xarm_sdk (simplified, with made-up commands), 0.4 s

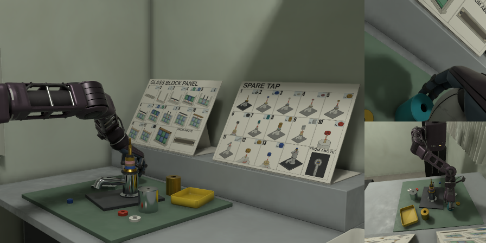R 646 24 857, 0 0 -100, 98 -19 0, 34, tips 13 14 105, 20 62 105, 5 61 105, -9 36 47, -19 35 43. Camera -186 -1143 1202, 67 74 -11, 74 -67 1
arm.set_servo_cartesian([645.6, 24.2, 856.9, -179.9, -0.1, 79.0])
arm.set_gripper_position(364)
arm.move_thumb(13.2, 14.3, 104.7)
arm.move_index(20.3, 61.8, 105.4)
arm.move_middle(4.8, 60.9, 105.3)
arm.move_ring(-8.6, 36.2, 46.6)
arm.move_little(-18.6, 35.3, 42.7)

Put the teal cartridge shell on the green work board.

arm.set_servo_cartesian([645.5, 24.6, 855.4, -179.9, -0.2, 79.0])
arm.set_gripper_position(513)
arm.move_thumb(13.2, 6.7, 104.8)
arm.move_index(20.5, 70.2, 105.5)
arm.move_middle(4.8, 70.4, 105.5)
arm.move_ring(-8.6, 35.2, 50.6)
arm.move_little(-17.6, 33.3, 44.7)
